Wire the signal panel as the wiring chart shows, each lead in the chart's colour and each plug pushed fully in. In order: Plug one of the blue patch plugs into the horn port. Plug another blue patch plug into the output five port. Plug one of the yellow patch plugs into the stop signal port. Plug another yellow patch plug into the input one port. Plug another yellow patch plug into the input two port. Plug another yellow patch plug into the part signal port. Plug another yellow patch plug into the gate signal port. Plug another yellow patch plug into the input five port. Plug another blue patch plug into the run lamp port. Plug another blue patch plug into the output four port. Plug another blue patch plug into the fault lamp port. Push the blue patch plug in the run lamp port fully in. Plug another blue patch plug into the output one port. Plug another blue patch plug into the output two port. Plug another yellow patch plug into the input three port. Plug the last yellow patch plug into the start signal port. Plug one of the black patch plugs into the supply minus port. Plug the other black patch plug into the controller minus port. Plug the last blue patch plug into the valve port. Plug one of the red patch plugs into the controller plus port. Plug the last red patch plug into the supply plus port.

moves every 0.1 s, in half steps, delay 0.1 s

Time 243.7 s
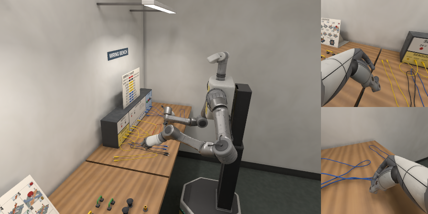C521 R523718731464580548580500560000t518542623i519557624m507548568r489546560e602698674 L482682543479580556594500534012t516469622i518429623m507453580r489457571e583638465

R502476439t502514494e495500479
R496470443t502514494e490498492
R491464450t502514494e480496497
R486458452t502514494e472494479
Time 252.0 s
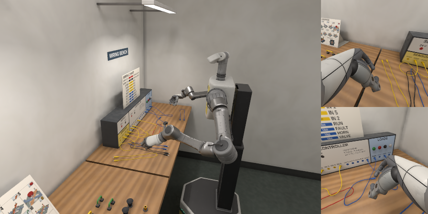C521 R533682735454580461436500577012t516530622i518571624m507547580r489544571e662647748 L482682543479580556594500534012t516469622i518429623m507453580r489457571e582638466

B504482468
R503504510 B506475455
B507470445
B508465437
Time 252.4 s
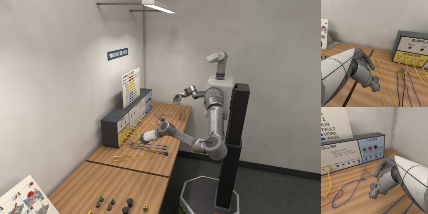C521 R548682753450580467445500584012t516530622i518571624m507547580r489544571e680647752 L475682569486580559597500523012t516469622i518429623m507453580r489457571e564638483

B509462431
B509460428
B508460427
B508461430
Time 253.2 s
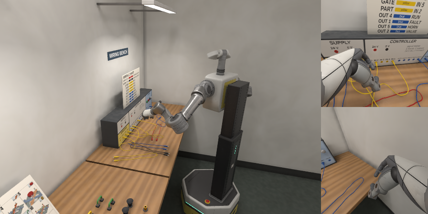C521 R620682805440580489483501599012t516530622i518571624m507547580r489544571e737647750 L479682665510580559598500482012t516469622i518429623m507453580r489457571e527638546

B503490481
hold
hold
hold
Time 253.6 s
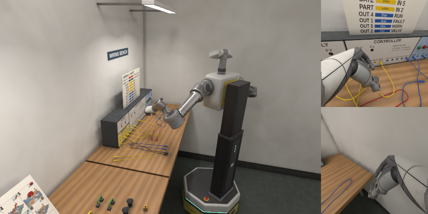C521 R627682807440580491486500599012t516530622i518571624m507547580r489544571e741647749 L481682672512580559598500479012t516469622i518429623m507453580r489457571e525638552

hold
hold
hold
hold
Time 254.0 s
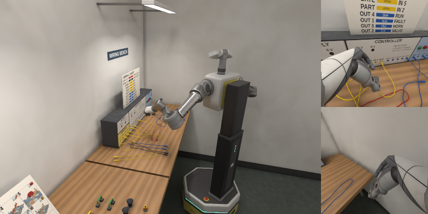C521 R626682807440580492486500599012t516530622i518571624m507547580r489544571e741647749 L481682672512580559598500479012t516469622i518429623m507453580r489457571e525638552

hold
L509506522500502500500
L517514551500504500500
L523520577500506500500
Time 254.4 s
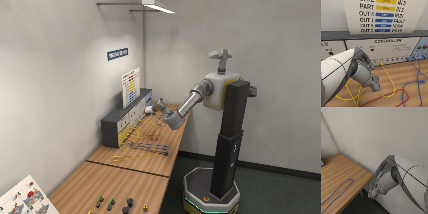C521 R626682807440580492486500599012t516530622i518571624m507547580r489544571e741647749 L482683676513580559598500478012t516469622i518429623m507453580r489457571e523643556

L528526591500508500500
L532530602500510500500
L536530610500510500500e474572599
L536530614502510501500e477566607
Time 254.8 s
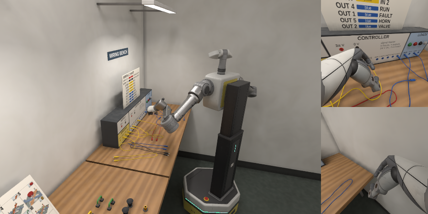C521 R626682807440580492486500599012t516530622i518571624m507547580r489544571e741647749 L488689697517580558596500472012t516469622i518429623m507453580r489457571e517660576

L535532613502510501500
L535532611500510500500
L535534611500510500500
L532548604500510500500e507542601
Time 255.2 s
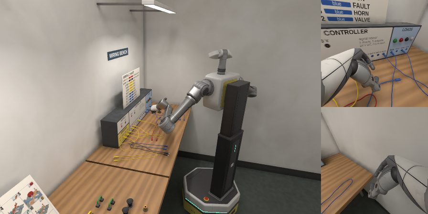C521 R626682807440580492486500599012t516530622i518571624m507547580r489544571e741647749 L497698726522580556593500464012t516469622i518429623m507453580r489457571e515672600

L528562590500510500500e515536585
L517572558503508499500e523532553
L508572524503504499500e525526524
L501556503
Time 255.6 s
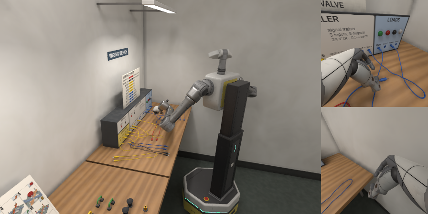C521 R626682807440580491486500599012t516530622i518571624m507547580r489544571e741647749 L502713740526580554591500458012t516469622i518429623m507453580r489457571e519679613

L498536495
L500518496
hold
L499500497
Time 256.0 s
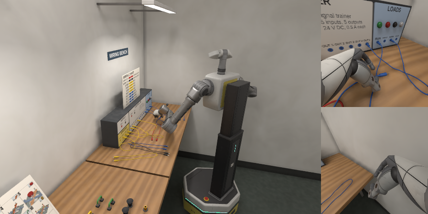C521 R626682807440580492486500599012t516530622i518571624m507547580r489544571e741647749 L502718740526580555591500458012t516469622i518429623m507453580r489457571e521681614

hold
hold
L503502510500502500500
L505508526500504500500
L508514535499506502500
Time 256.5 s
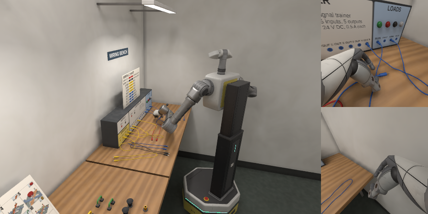C521 R626682807440580492486500599012t516530622i518571624m507547580r489544571e741647749 L502719742526580554590500457012t516469622i518429623m507453580r489457571e521681616

L508518535499506502500
L506520524
L503522510
L500520500
